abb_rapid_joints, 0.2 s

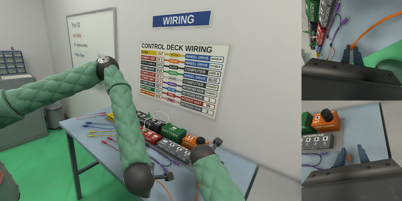R joints 90 67 -93 118 57 -49 -135, 812 -320 105, 70 23 -68, 31 -95 0, 36. L joints 112 -7 -112 110 82 -99 63, 585 -198 72, 54 44 -72, -55 -46 -70, 11. Torso joints 529. Base. Camera 268 -576 587, 60 73 -34, 78 -62 4
T_ROB_R: MoveAbsJ [90.2,67.1,-93.1,118.0,56.5,-49.5,-134.9], vmax, fine, tool0;
T_ROB_R: g_MoveTo 35.5;
T_ROB_L: MoveAbsJ [112.1,-7.1,-112.1,109.6,82.1,-99.1,62.9], vmax, fine, tool0;
T_ROB_L: g_MoveTo 11.3;
Set_torso [528.9];
Set_base [0.0,0.0,0.0];

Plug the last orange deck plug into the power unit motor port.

T_ROB_R: MoveAbsJ [87.7,66.9,-93.5,119.5,53.1,-48.1,-133.1], vmax, fine, tool0;
T_ROB_L: MoveAbsJ [112.1,-7.0,-112.0,109.8,82.2,-99.2,63.7], vmax, fine, tool0;
T_ROB_L: g_MoveTo 0.0;
Set_base [-0.1,0.0,0.0];
